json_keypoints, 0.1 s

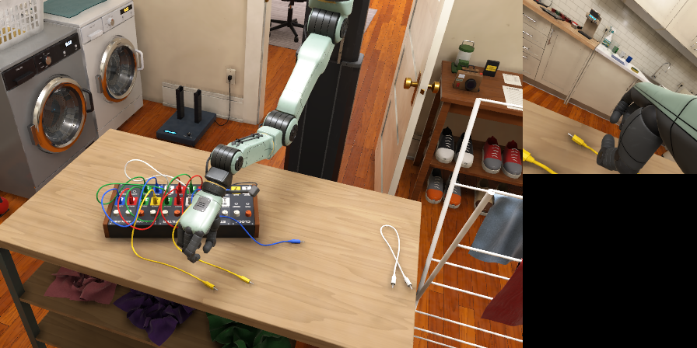R 903 -124 88, 25 1 -97, 95 -20 24, 13, tips 22 34 128, 23 79 130, 8 52 89, -14 48 80. Base. Camera 1662 220 993, -77 -20 -60, -30 95 6
{"arm": {"points": [872.5, -125.4, 204.6, 887.1, -120.6, 84.5, 918.3, -127.0, 92.4], "thumb": [22.0, 33.8, 128.5], "index": [23.2, 79.1, 130.2], "middle": [7.7, 52.4, 89.3], "ring": [-13.8, 48.4, 79.7]}, "base": [0.0, 0.0, 0.000]}

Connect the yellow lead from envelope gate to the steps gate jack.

{"arm": {"points": [893.2, -125.9, 181.2, 897.7, -117.4, 60.4, 929.1, -125.2, 65.5], "index": [23.2, 78.9, 130.1], "middle": [7.4, 52.4, 88.7], "ring": [-13.8, 48.4, 79.9]}}
